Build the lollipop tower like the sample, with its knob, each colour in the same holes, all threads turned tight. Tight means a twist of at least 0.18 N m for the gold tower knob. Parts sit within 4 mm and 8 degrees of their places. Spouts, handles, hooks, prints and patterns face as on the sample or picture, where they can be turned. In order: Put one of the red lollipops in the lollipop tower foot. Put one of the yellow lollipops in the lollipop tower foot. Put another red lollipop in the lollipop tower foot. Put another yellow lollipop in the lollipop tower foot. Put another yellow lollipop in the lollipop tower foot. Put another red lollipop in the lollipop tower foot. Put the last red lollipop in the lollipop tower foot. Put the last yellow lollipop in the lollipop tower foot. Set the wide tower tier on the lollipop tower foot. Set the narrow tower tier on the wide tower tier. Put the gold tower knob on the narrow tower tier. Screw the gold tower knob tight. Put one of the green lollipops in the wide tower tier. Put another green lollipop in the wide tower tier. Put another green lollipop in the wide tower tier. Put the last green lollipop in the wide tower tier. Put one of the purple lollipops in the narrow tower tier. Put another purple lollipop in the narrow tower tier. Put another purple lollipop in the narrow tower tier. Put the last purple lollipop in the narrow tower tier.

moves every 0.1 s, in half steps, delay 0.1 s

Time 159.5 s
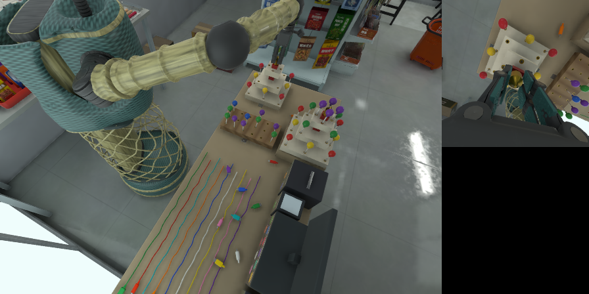C559 R568661473500600501468501405024e502583374

R499498498499536498500
R499498498498536501500
R499498498498540501500e497492507
R499498498498566501500
R499498498498592501500
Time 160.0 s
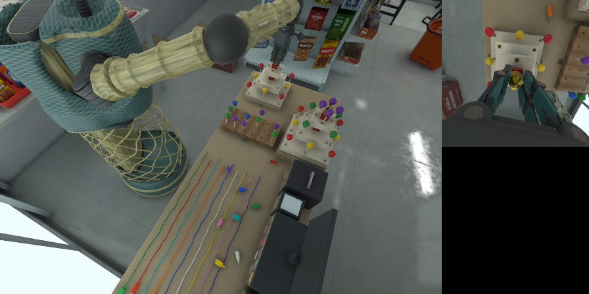C559 R568661473500600501436501423024e501579375

R499498498497604499500e484464524
R499498498497602499500
R499498498498578501500
R499498498498552501500
R499498498498538501500
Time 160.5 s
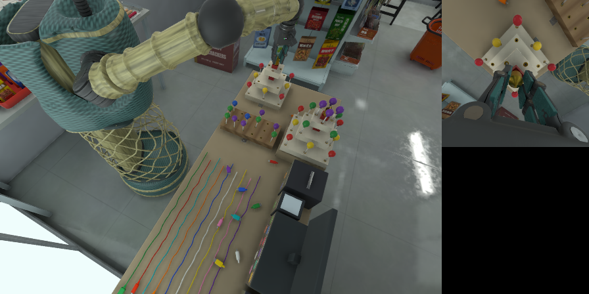C559 R568662473500600501400500498024e497571381

R499498498498534501500e494490509
R497498499498536501500
R497498499498540501500
R497498499498564501500
R497498499498592501500e480468529
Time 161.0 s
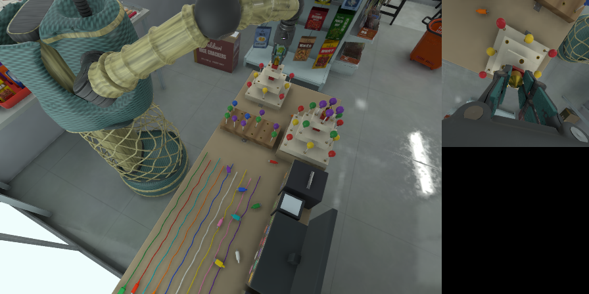C559 R568662473500600501406500534024e495567384

R497496499498606501500
R497496499498602501500
R497496499498578501500e480474532
R497496499498550501500
R497496499498538501500
